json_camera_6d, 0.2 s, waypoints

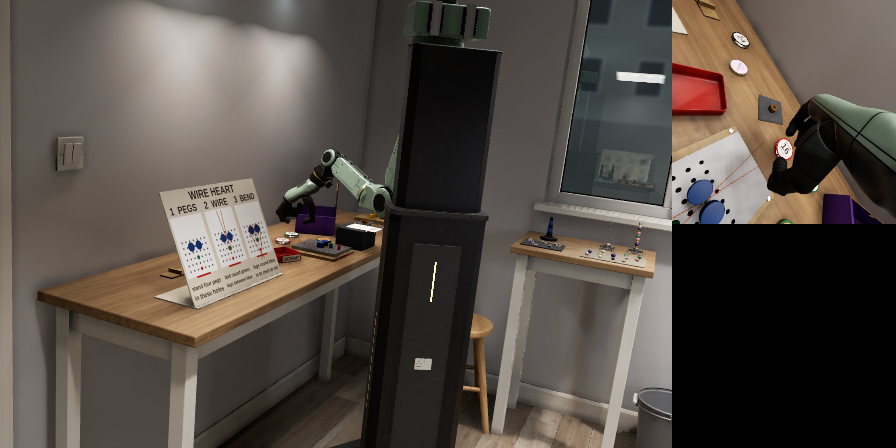R -140 0 2388, -4 95 32, -100 -5 1, 26, tips 22 25 129, 22 88 131, 8 52 90, -13 48 80. Base. Camera 581, 9 -98 -20
{"arm": {"position": [-0.140, 0.000, 2.388], "rotation": [-0.021, 0.321, -0.947, -0.999, -0.046, 0.007], "gripper": 0.026, "thumb": [0.022, 0.025, 0.129], "index": [0.022, 0.088, 0.131], "middle": [0.008, 0.052, 0.090], "ring": [-0.013, 0.048, 0.080]}, "base": [0.000, 0.000, 0.000]}

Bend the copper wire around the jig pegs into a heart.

{"arm": {"position": [-0.140, -0.002, 2.383], "rotation": [-0.168, 0.289, -0.943, -0.986, -0.057, 0.158], "gripper": 0.038, "thumb": [0.018, 0.014, 0.143], "index": [0.020, 0.097, 0.143], "middle": [0.007, 0.053, 0.089], "ring": [-0.013, 0.048, 0.079]}, "base": [0.000, 0.000, 0.000]}
